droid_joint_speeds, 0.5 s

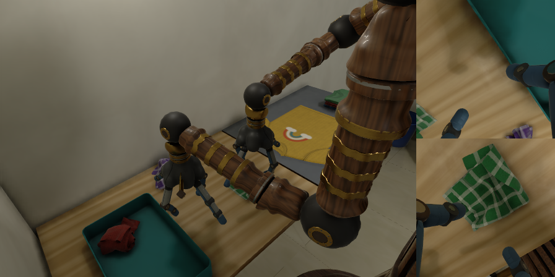R joints 22 57 -112 101 51 -78 -95, 473 58 122, 1 1 -100, -100 -9 -1, 83, tips 0 -51 179, 146 0 158, 0 51 179, -145 0 159. L joints 15 -3 -2 110 0 -106 -93, 501 337 125, 1 0 -100, -17 99 0, 85, tips 0 52 179, 146 0 158, 0 -52 179, -146 0 157. Torso joints 598. Base. Camera -43 625 778, 67 -48 -57, -63 -78 -8

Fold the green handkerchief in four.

[-0.11, -0.10, 0.00, -0.17, -0.07, 0.07, 0.03, 0.67, 0.000, 0.013, 0.000, 0.000, 0.000, 0.000, 0.000, -0.011, 0.000, 0.000, 0.000, 0.000, 0.00, 0.00, 0.00, 0.00, 0.00, 0.00, 0.00, 0.56, 0.000, 0.000, 0.000, 0.000, 0.000, 0.000, 0.000, 0.000, 0.000, 0.000, 0.000, 0.000, 0.000, 0.000, 0.000, 0.000]
